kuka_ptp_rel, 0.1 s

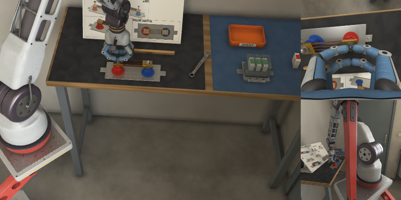R joints -13 31 119 0 30 -121, 723 107 915, 0 0 -100, -70 71 0, 8, tips 18 -12 130, 18 12 131, -18 8 128, -18 -6 128. Torso joints 452. Base. Camera 66 -836 2095, 41 46 -78, 77 -63 3

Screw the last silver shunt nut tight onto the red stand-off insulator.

PTP_REL {A1 0.38, A2 0.15, A3 -0.30, A4 0.10, A5 0.23, A6 10.55}
GRIP(0.0)
